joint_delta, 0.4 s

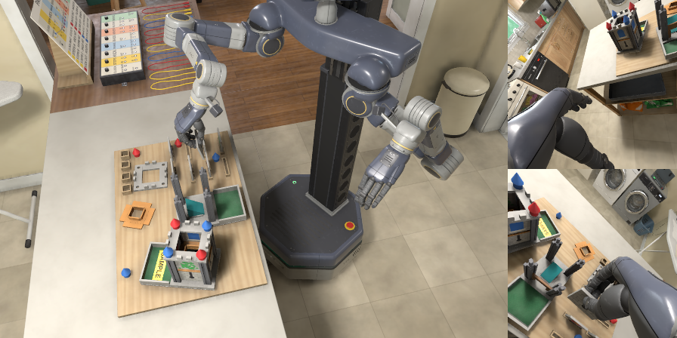R joints 22 108 -82 88 81 -98 87, 507 -68 266, -16 7 -98, 91 -37 -17, 1, tips 15 39 124, 21 56 125, 4 54 125, -12 51 121, -28 52 110. L joints -77 -67 147 121 90 -113 5, 275 411 279, 0 0 -100, -100 0 0, 96, tips 15 12 123, 21 -106 124, 4 -106 125, -13 -107 122, -28 -104 102. Torso joints 544. Base. Camera 970 745 1219, -41 -49 -77, -74 67 -3

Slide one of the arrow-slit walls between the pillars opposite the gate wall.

R362476476156505521294499t501513495i499492497m499498499r500498499l500500500 L502504499502498500497500 T502 B500500500
